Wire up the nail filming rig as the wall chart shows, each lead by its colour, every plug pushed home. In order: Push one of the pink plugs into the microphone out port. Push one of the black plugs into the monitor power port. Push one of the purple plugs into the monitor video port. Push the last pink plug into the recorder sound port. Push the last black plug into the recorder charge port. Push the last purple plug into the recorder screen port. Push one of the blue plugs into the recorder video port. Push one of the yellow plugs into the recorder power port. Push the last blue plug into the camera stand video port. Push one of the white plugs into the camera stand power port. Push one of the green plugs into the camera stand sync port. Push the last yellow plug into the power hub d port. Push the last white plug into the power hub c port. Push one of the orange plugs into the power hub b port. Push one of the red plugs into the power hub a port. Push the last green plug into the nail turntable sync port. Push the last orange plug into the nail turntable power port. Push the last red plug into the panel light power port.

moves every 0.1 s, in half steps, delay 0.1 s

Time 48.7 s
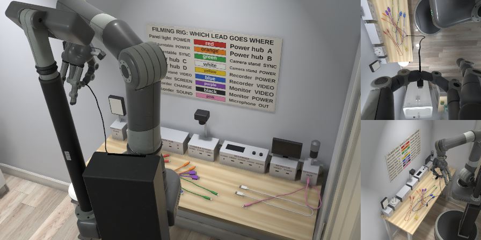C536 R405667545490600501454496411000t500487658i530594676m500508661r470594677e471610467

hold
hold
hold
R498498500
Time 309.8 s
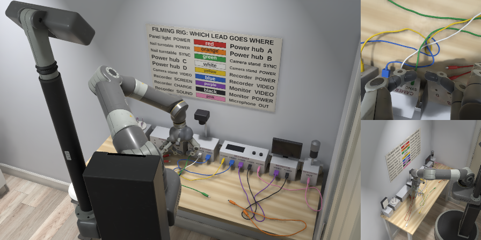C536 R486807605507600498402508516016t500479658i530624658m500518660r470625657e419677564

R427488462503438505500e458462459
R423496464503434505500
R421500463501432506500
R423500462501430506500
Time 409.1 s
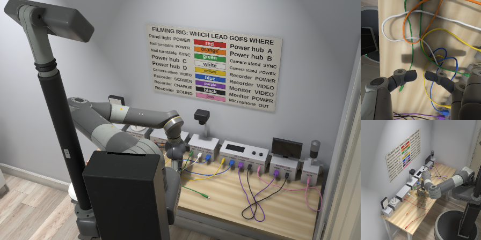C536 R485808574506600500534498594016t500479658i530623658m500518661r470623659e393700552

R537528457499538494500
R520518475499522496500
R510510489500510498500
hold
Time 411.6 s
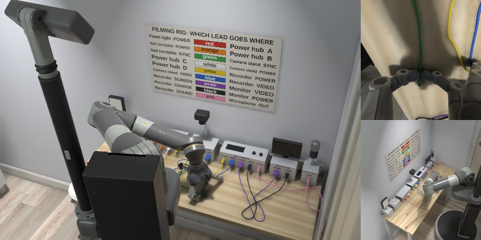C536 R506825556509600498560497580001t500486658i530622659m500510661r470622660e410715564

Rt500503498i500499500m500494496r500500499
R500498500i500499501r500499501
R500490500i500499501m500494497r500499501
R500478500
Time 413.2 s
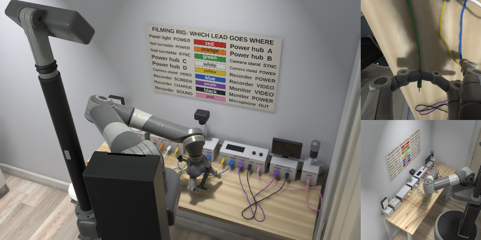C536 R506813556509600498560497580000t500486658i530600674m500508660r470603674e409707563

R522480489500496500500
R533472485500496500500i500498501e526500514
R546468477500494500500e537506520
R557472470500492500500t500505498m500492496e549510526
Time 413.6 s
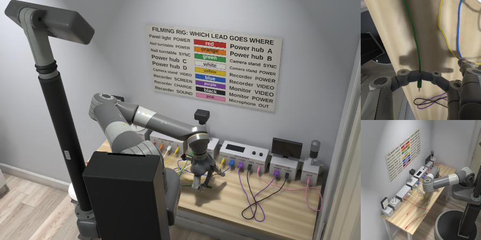C536 R512808553509600498557496582000t500486658i530598675m500508660r470603674e412706565

R565480470500490500500t500505497i500499500m500491495e564510530
R570488468500490500500t500506497m500489494e572518529
R570494468500490500500t500508496i500499500m500488493e577524526
R570500466500492500500t500509495i500498500m500486491e581526523
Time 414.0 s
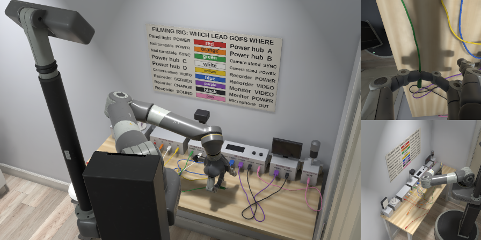C536 R528804545509600499550497587000t500487658i530596676m500507660r470603674e430711573

R570502466500492498500
R570502466500490498500m500485491
R559502471500492500500
R548502477500494500500e556518505
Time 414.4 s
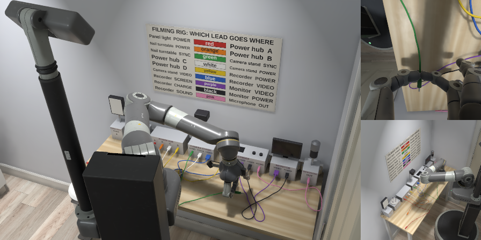C536 R541805538509600499544496590000t500487658i530594676m500507660r470603674e444714576

R533502485500496498500
R518502491500498498500t500507496i500500501m500489493r500505497
R507500497t500505498i500499501m500493496
R502500500i500499501
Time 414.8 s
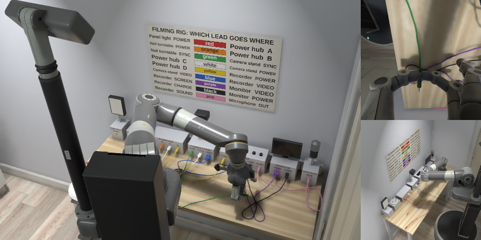C536 R548805535509600500542496591000t500487658i530595676m500507660r470604673e453716576

R502500500
hold
hold
hold
R491494503500496500500
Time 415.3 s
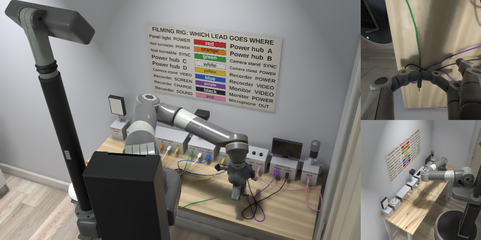C536 R548805535510600500542496591000t500487658i530594677m500508661r470607671e454716576

R485484508500492500500
R474470514500488500500
R460458520500486502500e452482497
R447444526500480502500
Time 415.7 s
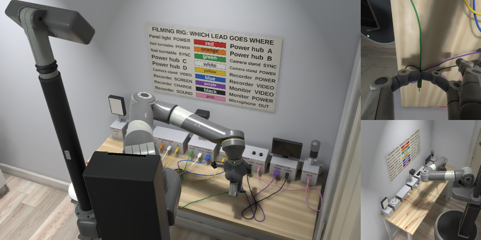C536 R542799538509600501534496594000t500487658i530594677m500508661r470607671e446713576

R434432532498474502500t500506497i500501499m500491495
R423422541497470504500t500506496m500489494e406454479
R414420545499468504500t500507496m500488493
R408428548499466504500t500508495m500487492e393456459
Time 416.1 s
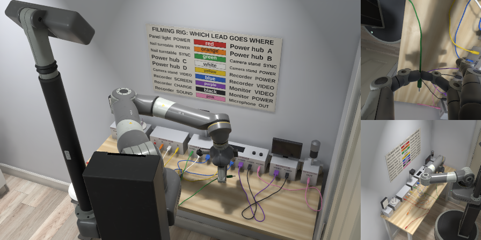C536 R528785546508600502515497599000t500487658i530594676m500508661r470607671e431706573

R405436552497466504500t500509494m500485490e395464449
R400446557497466504500e396466439
R396456561497466504500e401472432
R391464562497466504500e406474425
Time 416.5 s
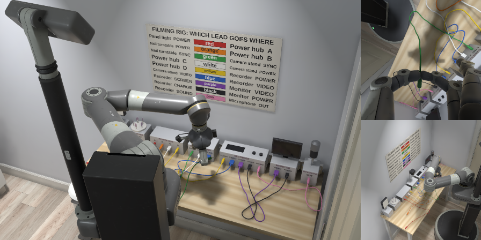C536 R503770560506600502486498599000t500487658i530595676m500508661r470607671e401697558

R391470564499466504500e415474422
R391476566499466504500e429480424
R390480568497466504500e438482428
R392494570497466504500e453488438
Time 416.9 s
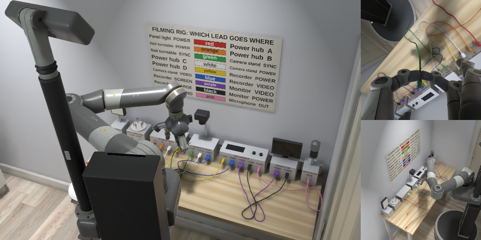C536 R479764574504600502461500592000t500487658i530595676m500508661r470607671e383693541

R398506571497464504500e463496450
R404520572497464504500e475502464
R408532575499466504500e482514475
R409546579499466504500e488520486
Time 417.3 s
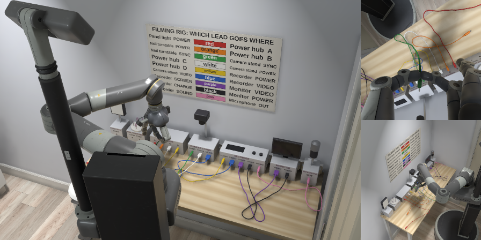C536 R460767588502600500440501580000t500487658i530595676m500508661r470607671e378693533

R413558580500466502500e498528500
R417566580500466502500e501536506
R421568579500466502500e506540513
R427572580499466504500e512544524
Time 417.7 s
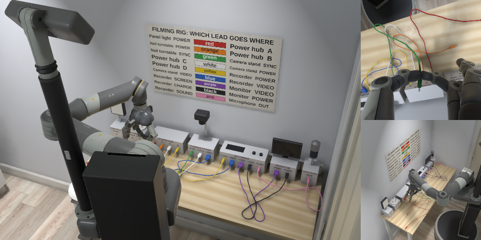C536 R440780606501600499421502562000t500487658i530595676m500508661r470607671e376699531

R431576580500468502500e518548527
R440576576500470502500e523548532
R451578565500474502500e526552530
R465572555502480502500
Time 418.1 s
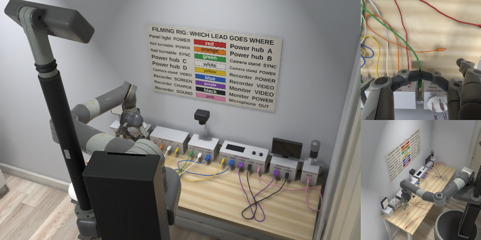C536 R426796623501600496409503541000t500487658i530595676m500508661r470607671e380709537

R475564545502484502500
R489558533502488502500
R496548524
R502536514
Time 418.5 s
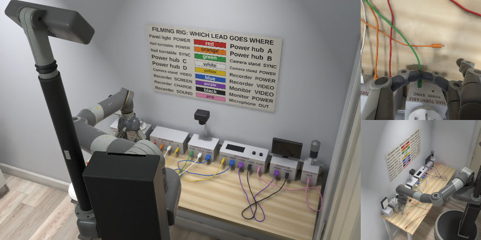C536 R421810632501600496405503530000t500487658i530595676m500508661r470607671e386718543

R503524509
R503516505502500500500t500508495m500486492
R504510503t500506497i500499501m500491495e501514496
Rt500505497m500492495
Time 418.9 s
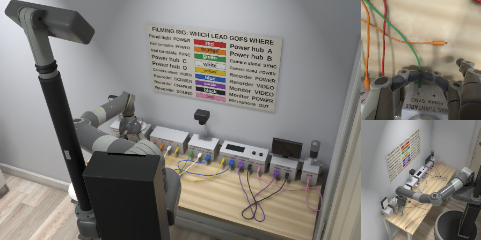C536 R421815633501600497405502530000t500487658i530595676m500508661r470607671e388721545

R502502500
hold
hold
hold
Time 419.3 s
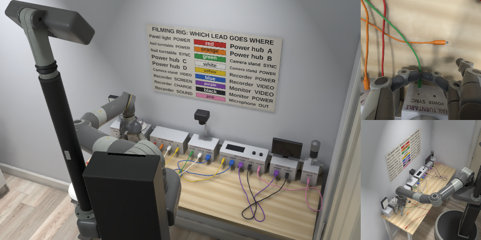C536 R421815633501600497405502530000t500487658i530594677m500508661r470607671e388722545

R503500505
R506500511
R506500511
R505502509
R503504507
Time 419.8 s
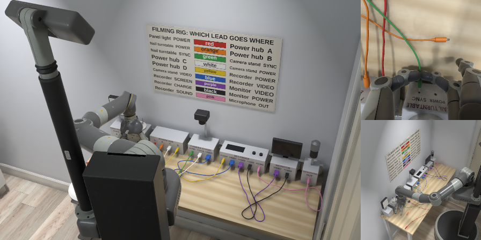C536 R422816635501600497405502530000t500487658i530594677m500508661r470607671e390722547

R503504507
R503504507
R501504506
R499498506
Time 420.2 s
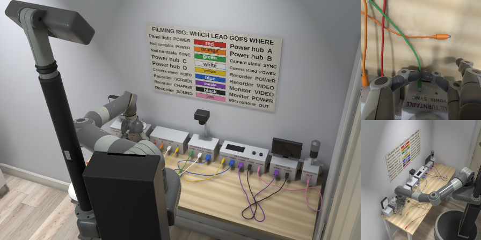C536 R423816637501600497405502530000t500487658i530594677m500508661r470607671e392723548

R499490508
R498488510
R498488514i500501499m500490494
R502490514t500507496m500489494
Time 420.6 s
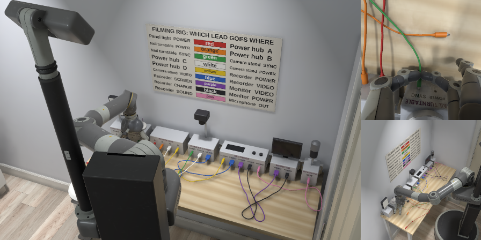C536 R422815638501600497405502530000t500487659i530594677m500508661r470607671e393722550

R504494515t500508495m500488492
R506496515t500509494m500486491
R505496517t500510494m500485491
R509496520m500484490
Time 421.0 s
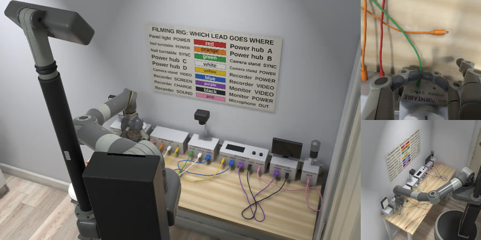C536 R422815640501600496405502530000t500487659i530594676m500508661r470607671e394722551

R509496518
R508496515t500511493
hold
hold
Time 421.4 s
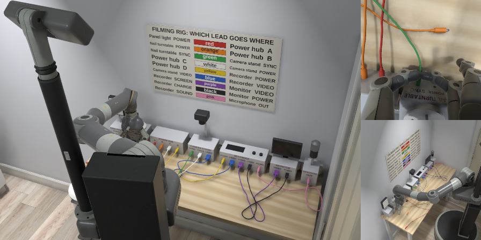C536 R423815641501600496405502530000t500487659i530595676m500507661r470608670e395722552

R505496509t500509494i500503499m500486491r500499501
R502496502t500503496i500513494m500496495r500507495
R502496500t500496498i500522487m500507498r500516488
Rt500493499i500521486m500511499r500514489
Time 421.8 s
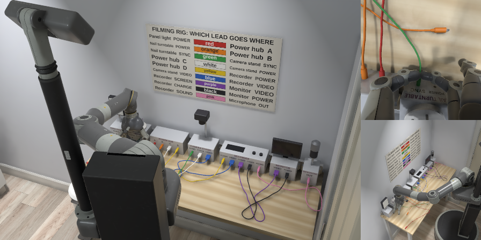C536 R423815641501600497405502530000t500486659i530602673m500508660r470611669e394722551

R500492502t500492500i500516489m500511500r500507494
R498490498t500493500i500510492m500507501r500505496
R496482489500498500500t500497500i500506495m500502500r500503497
R493472479500492500500t500500499i500502498r500505495e478492483
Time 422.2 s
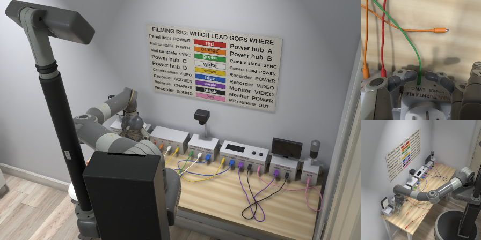C536 R423813640501600497405502530017t500479658i530622659m500519660r470619662e394721551

R494466471502480500500t500501500i500505496r500505496
R497466465502468500500
R502474464502450500500i500503497
R506484462504436503500r500505496e471510463
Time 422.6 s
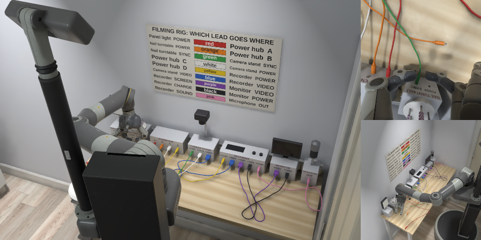C536 R422806633501600499401501511016t500479657i530625657m500519660r470621660e387718545

R508492463504428503500e476526462
R510498463504426503500r500502498
R511504465503426505500
R511508465503426505500e491526478
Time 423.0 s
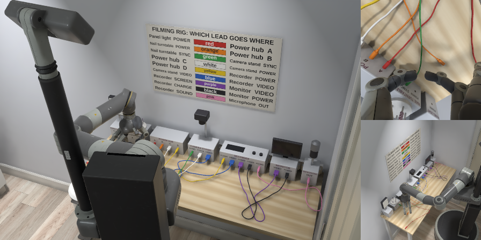C536 R424805624497600503413499450016t500480658i530624657m500518660r470625657e381723535

R509516465501426504500e495524483
R509524465501428506500e498516490
R509528469499434506500e500504498
R508530473499442504500e500500500
